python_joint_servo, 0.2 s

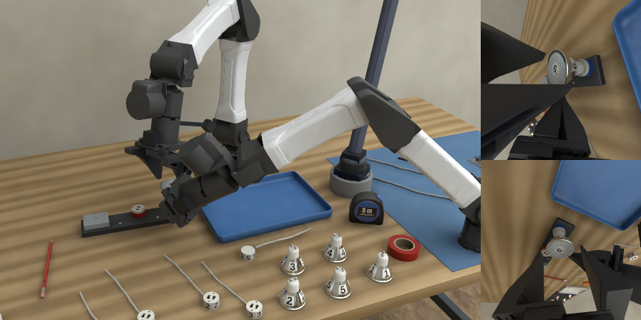R joints 3 -8 118 54 91 3, 319 -285 91, 28 0 -96, -1 100 0, 67. L joints 54 49 71 5 74 77, 362 -269 64, 23 -79 -56, -12 55 -83, 0. Camera 1015 349 643, -73 -48 -48, -55 83 0
right.servo_j([0.060, -0.136, 2.060, 0.939, 1.585, 0.044])
right.gripper.move(0.067)
left.servo_j([0.944, 0.860, 1.244, 0.094, 1.285, 1.337])
left.gripper.move(0.000)

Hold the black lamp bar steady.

right.servo_j([0.043, -0.126, 2.094, 0.902, 1.612, 0.047])
left.servo_j([0.951, 0.971, 1.108, 0.125, 1.291, 1.334])
